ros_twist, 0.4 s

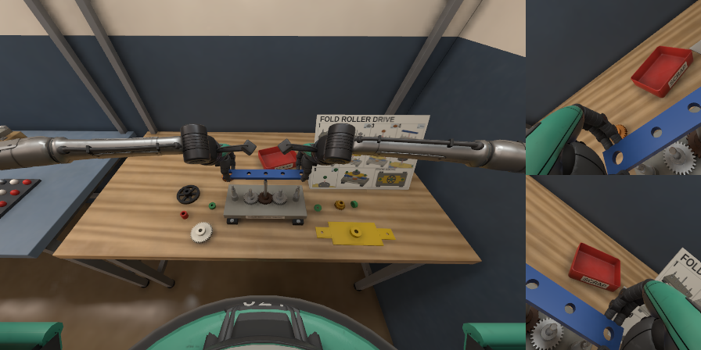R 465 -125 195, 0 5 -100, 100 0 0, 31, tips 15 23 124, 24 69 125, 6 69 125, -10 43 56, -22 42 51. L 465 107 194, 0 -4 -100, -100 1 0, 31, tips 15 -24 124, 23 -70 126, 6 -70 125, -10 -42 56, -22 -42 51. Base. Head 0 47. Camera 90 0 605, 66 0 -75, 0 -100 0

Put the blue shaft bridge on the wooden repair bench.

right_twist: {linear: {x: -0.058, y: 0.000, z: -0.038}, angular: {x: 0.00, y: 0.00, z: 0.00}}
right_gripper: {position: 0.016}
right_thumb: {thumb_x: 0.000, thumb_y: 0.000, thumb_z: 0.000}
right_index: {index_x: 0.000, index_y: 0.000, index_z: 0.000}
right_middle: {middle_x: 0.000, middle_y: 0.000, middle_z: 0.000}
right_ring: {ring_x: 0.000, ring_y: 0.000, ring_z: 0.000}
right_little: {little_x: 0.000, little_y: 0.000, little_z: 0.000}
left_twist: {linear: {x: -0.058, y: 0.002, z: -0.037}, angular: {x: 0.00, y: 0.00, z: 0.00}}
left_gripper: {position: 0.016}
left_thumb: {thumb_x: 0.000, thumb_y: 0.000, thumb_z: 0.000}
left_index: {index_x: 0.000, index_y: 0.000, index_z: 0.000}
left_middle: {middle_x: 0.000, middle_y: 0.000, middle_z: 0.000}
left_ring: {ring_x: 0.000, ring_y: 0.000, ring_z: 0.000}
left_little: {little_x: 0.000, little_y: 0.000, little_z: 0.000}
cmd_vel: {linear: {x: 0.000, y: 0.000}, angular: {z: 0.000}}
head: {pan: 0.00, tilt: 0.00}
